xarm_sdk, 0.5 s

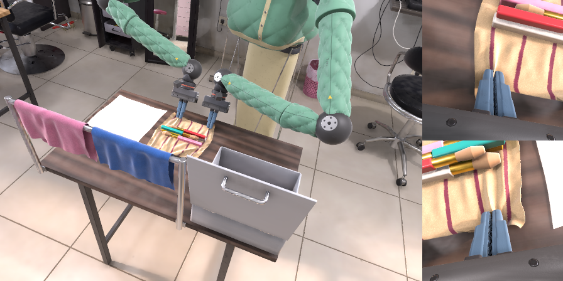R 517 -94 777, 55 17 -82, 29 -96 -1, 2. L 478 46 777, 55 16 -82, 28 -96 0, 2. Camera 1330 587 1653, -62 -38 -69, -60 80 10
right.set_servo_cartesian([517.1, -93.6, 777.1, -179.4, -35.2, 16.4])
right.set_gripper_position(18)
left.set_servo_cartesian([478.1, 46.2, 776.6, 179.8, -34.9, 16.5])
left.set_gripper_position(12)

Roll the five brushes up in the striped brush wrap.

right.set_servo_cartesian([516.9, -94.1, 773.8, -180.0, -35.2, 16.2])
right.set_gripper_position(32)
left.set_servo_cartesian([477.6, 46.0, 774.5, 180.4, -34.8, 16.1])
left.set_gripper_position(29)
